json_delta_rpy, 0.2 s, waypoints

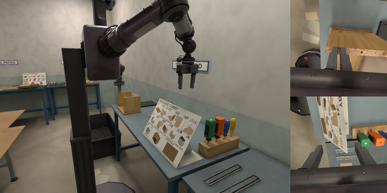R 446 -290 411, 0 0 -100, 100 0 0, 70. L 333 736 196, 0 0 -100, 100 0 0, 6. Base. Camera -90 -929 556, 40 88 -24, 91 -41 0

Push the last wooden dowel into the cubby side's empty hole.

{"right": {"position": {"x": 0.4, "y": 0.9, "z": 0.4}, "rotation": {"roll": -0.1, "pitch": 0.0, "yaw": 0.0}}, "left": {"position": {"x": -0.1, "y": -0.8, "z": -4.9}, "rotation": {"roll": -0.1, "pitch": 0.1, "yaw": -0.1}, "grip": 0.00}, "base": {"forward": 0.0, "left": -0.1, "turn_left": 0.0}}
